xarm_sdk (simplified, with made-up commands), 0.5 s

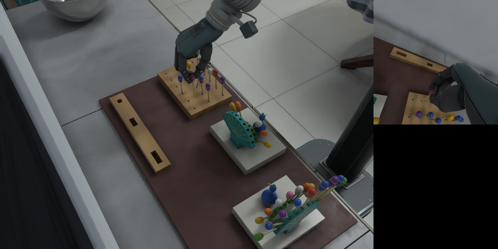R 578 -199 1014, 1 4 -100, 95 -31 0, 0, tips 13 41 124, 24 59 126, 5 51 123, -10 40 59, -21 40 53. Base. Camera 905 301 1585, -32 -52 -79, -85 53 0
arm.set_servo_cartesian([577.8, -198.6, 1014.1, 179.9, -2.2, 72.1])
arm.set_gripper_position(0)
arm.move_thumb(13.4, 41.0, 123.6)
arm.move_index(24.3, 59.5, 125.7)
arm.move_middle(5.5, 51.3, 123.0)
arm.move_ring(-9.7, 40.3, 59.0)
arm.move_little(-21.2, 40.4, 53.4)
base.move(0.0, 0.0, 0.0)

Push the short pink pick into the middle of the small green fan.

arm.set_servo_cartesian([547.9, -103.3, 1055.9, 177.4, -0.5, 83.3])
arm.set_gripper_position(4)
arm.move_thumb(17.6, 55.3, 118.5)
arm.move_index(21.2, 47.7, 121.8)
arm.move_middle(6.1, 51.4, 124.0)
arm.move_ring(-9.7, 42.1, 55.8)
arm.move_little(-21.2, 41.4, 51.4)
base.move(0.0, 0.1, 0.0)
